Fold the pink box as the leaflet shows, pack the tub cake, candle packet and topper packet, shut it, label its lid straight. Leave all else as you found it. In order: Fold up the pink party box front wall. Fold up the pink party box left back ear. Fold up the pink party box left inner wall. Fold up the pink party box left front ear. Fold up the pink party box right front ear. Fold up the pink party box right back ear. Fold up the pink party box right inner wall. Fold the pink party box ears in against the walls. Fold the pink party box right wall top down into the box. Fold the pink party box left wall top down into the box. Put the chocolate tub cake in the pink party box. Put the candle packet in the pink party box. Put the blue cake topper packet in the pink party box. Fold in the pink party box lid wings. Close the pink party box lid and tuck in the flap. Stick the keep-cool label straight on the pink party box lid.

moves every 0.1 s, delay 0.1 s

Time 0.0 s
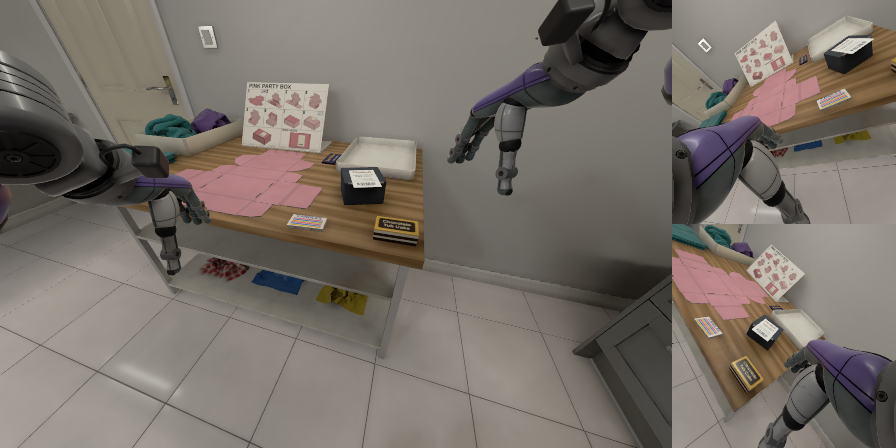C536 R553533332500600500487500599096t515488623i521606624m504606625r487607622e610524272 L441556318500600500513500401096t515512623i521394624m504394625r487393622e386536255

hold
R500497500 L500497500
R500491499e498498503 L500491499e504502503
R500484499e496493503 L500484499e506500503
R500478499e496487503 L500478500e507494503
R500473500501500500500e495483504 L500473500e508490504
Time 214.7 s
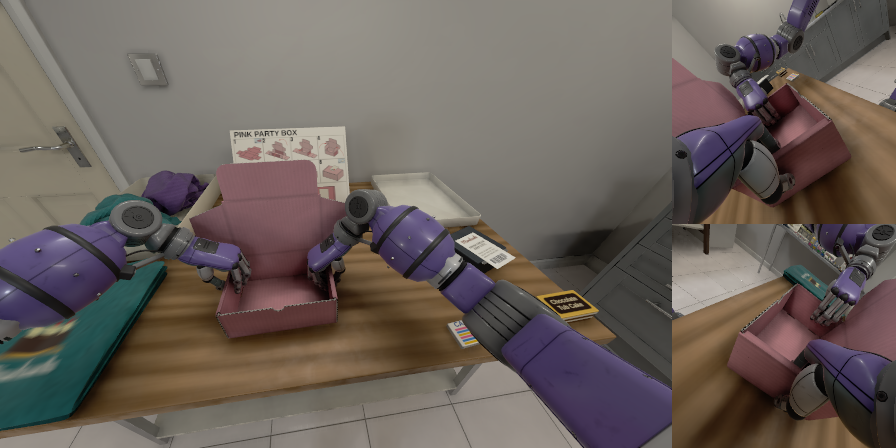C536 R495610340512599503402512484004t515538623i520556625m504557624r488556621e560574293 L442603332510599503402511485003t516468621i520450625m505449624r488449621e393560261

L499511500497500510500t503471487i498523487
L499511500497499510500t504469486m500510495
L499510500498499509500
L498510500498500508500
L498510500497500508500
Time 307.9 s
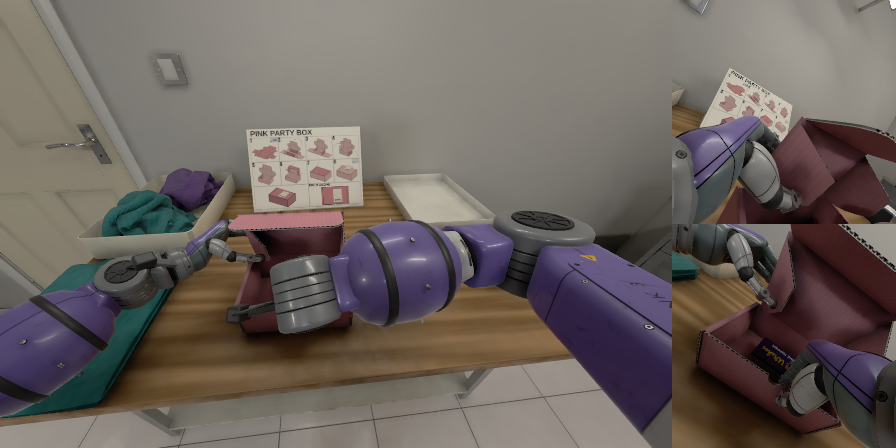C536 R485599315499600501493499600000t515540623i520552624m503552624r487552622e561549303 L459579343593533516506528404038t514489624i521435625m504437626r488435622e390572244

L504501503i500505500m500500499r500505500
L504501503i500505500r500506500
L504500504t501496500i500502500m500501500r500506500
L503500504t502478498i500509497m500507499
L503500504t503462491i499517492m501512496r500505498
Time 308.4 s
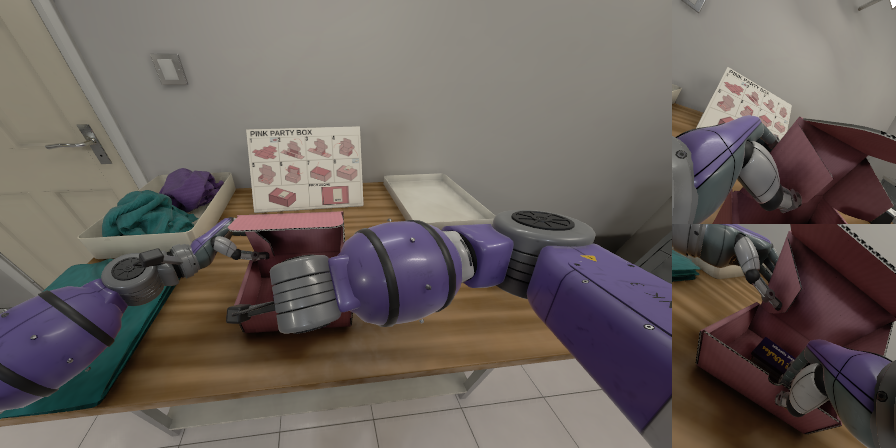C536 R485599315499600501493499600000t515540623i520552624m503552624r487552622e561549303 L460579345593533515506528404029t515484624i521442625m504440625r488442622e391572245

L503501504t505455484i499523488m501513494r501508496
L502501503t503470487i499520489m501510494r501506497
L501501502t503471487i499525488m500513495r500503499
Lt502474489i499524489m500513496
Lt503472487i498524488
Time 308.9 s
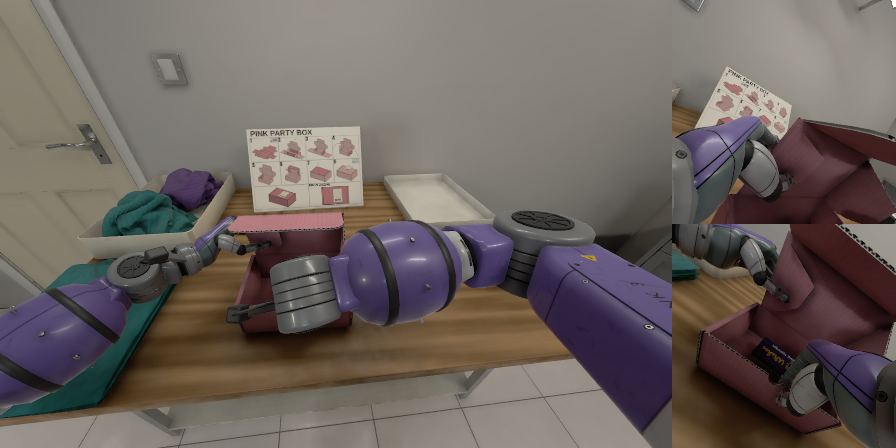C536 R485599315499600501493499600000t515540623i520552624m503552624r487552622e561549303 L461578346593533516506528404003t516467622i521449623m503448623r488447620e391572246

L502502501500500500500t503468484i498524486m502512494r500502499
Li498523487
Lt501483494i499512494m499506497r500501500
R501511499 Lt499500500i499500500m496500500r500499500
Lt500501500i500499500m496499500
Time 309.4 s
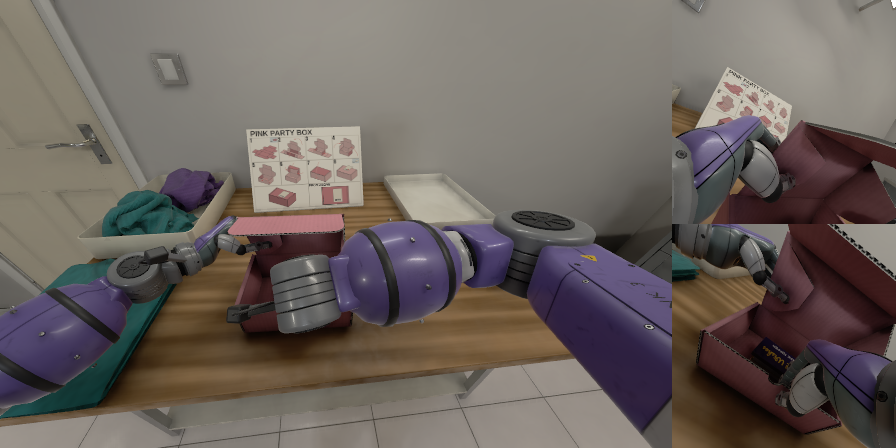C536 R485599315499600501493499600000t515541623i520552624m503552624r487552622e561549303 L461578346593533516507528404004t516469622i521450624m506449624r488448620e391572246

Lt500501500i500498500m499498500r500498500
Lt500501500i500498500m499498500r500497500
Lt500502500i500497500m500497500r500497500
Lt500508500i500486500m500486500r500489501
Lt500515501i500478500m500476500r500486501
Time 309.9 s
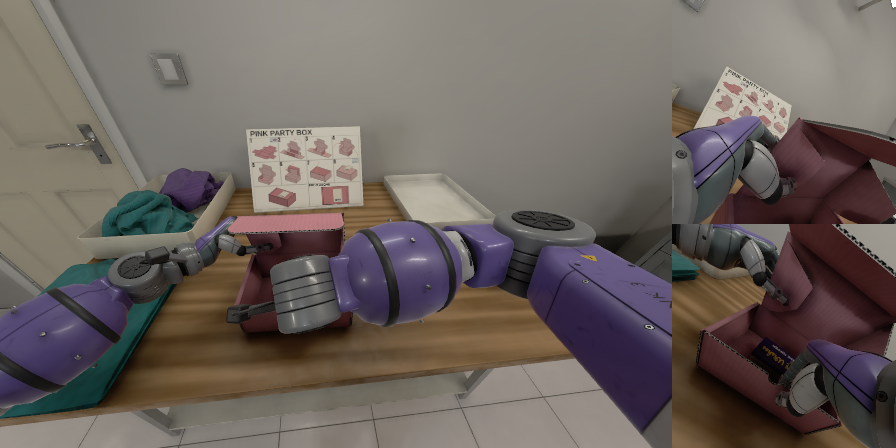C536 R485599315499600501493499600000t515541623i520552624m503552624r487552622e561549303 L462579346593533516506528404017t515474623i521443624m504442624r488442620e391573246

Lt500521501i499474500m500482501r500483501
Lt500519501i500485501m500487501r500487501
Lt500513500i500495501r500490501
Lm500497500r500494500
Lt500501499
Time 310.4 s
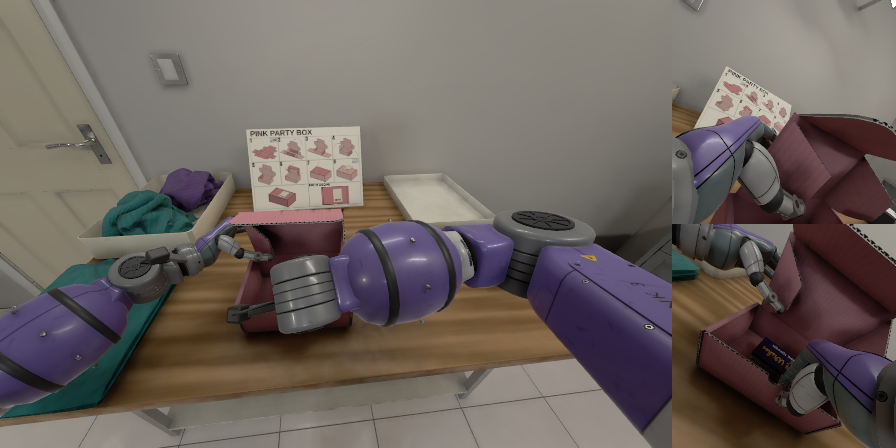C536 R485599315499600501493499600000t515541623i520552624m503552624r487552622e561549303 L462579346593533516506528404063t515499624i521420625m504421625r487422622e391573246

Lt500497500i500501500
L497501499501500500500t500495500
L492501496t500494501
L488501494502500500500t501494500
L487501494t501494500
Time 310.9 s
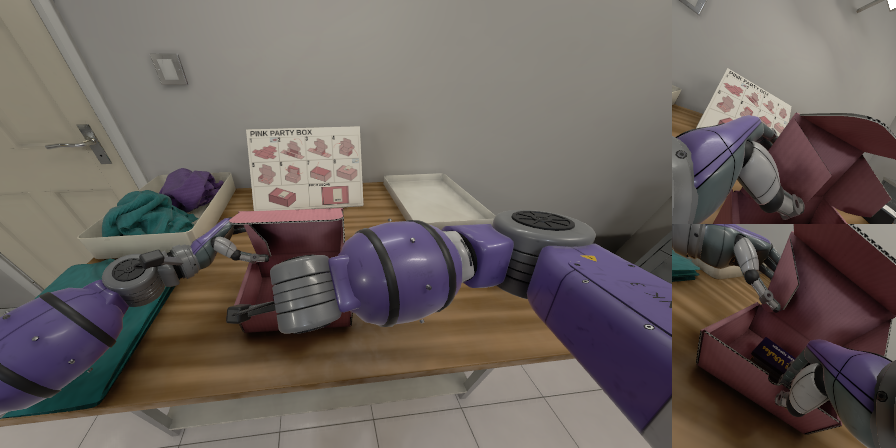C536 R485599315499600501493499600000t515541623i520552624m503552624r487552622e561549303 L459579344593533516506529405059t515495624i521421625m504421625r487420621e391573245

L482501493502501500500
L473498494t500496500
L464496494t500499501
L459495494t499499500e490491487
L468496496500500500500t499498500
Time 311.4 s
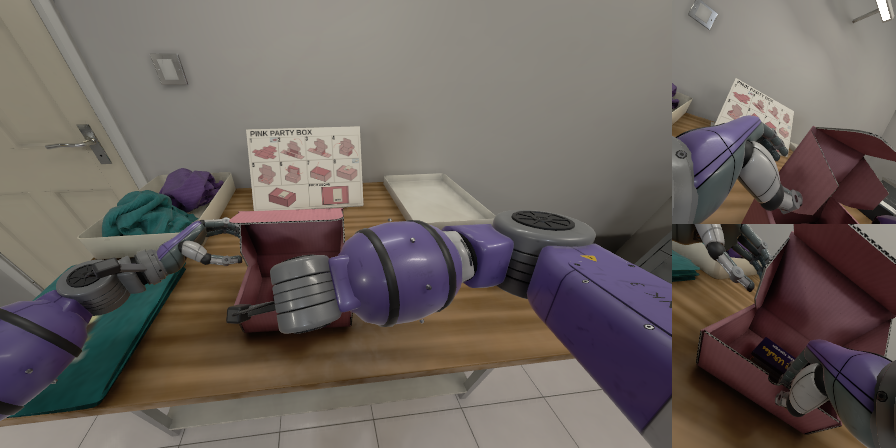C536 R485599315499600501493499600000t515541623i520552624m503552624r487552622e561549303 L445577340593532517506532405054t515490624i521421625m504421625r487420621e389574238

L484498499t500497500
Lt500497500
hold
hold
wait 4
Re501514497
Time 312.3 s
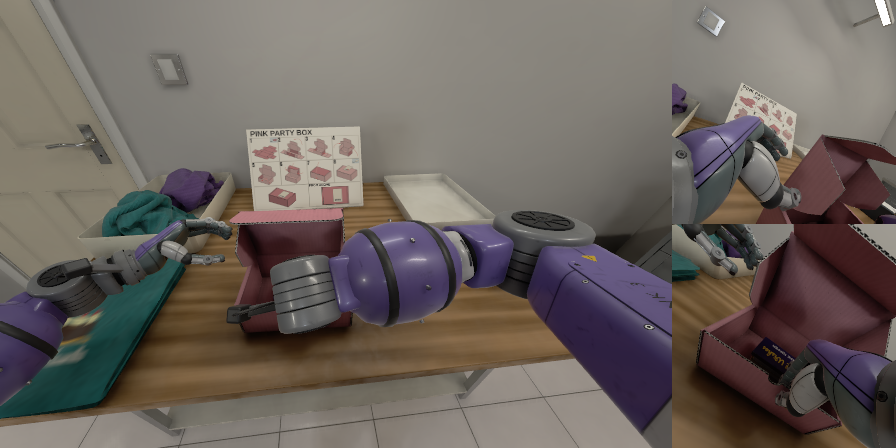C536 R485599315499600501493499600000t515541623i520552624m503552624r487552622e561549303 L439576339593532517506532405051t515486624i521421625m504421625r487420621e387572236

Re500532491
Re499544486
R500511499e497547483
Re495546481 L500501501
Re493543479
